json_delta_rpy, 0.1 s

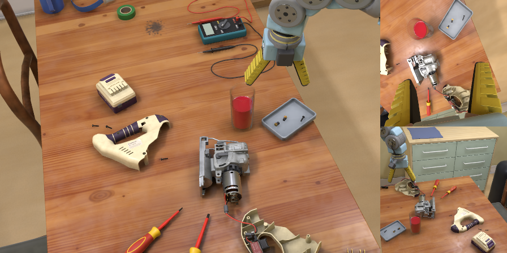R 615 -513 267, 6 -6 -100, -97 24 -7, 92. Camera 930 252 1084, -9 -64 -76, -97 23 -7

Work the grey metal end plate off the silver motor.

{"arm": {"position": {"x": 6.6, "y": 2.3, "z": -4.9}, "rotation": {"roll": 1.1, "pitch": -1.3, "yaw": -3.2}}}
